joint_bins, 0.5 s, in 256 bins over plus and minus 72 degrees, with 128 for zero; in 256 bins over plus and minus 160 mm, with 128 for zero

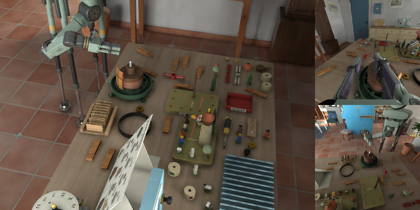R joints 84 62 -58 114 -61 68 -37, 697 -69 228, 48 84 -25, 87 -50 -1, 32. Torso joints 612. Base. Camera 2148 -799 1251, -61 43 -66, 56 83 2

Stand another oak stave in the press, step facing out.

128 128 128 128 128 128 128 69 128 123 209 119
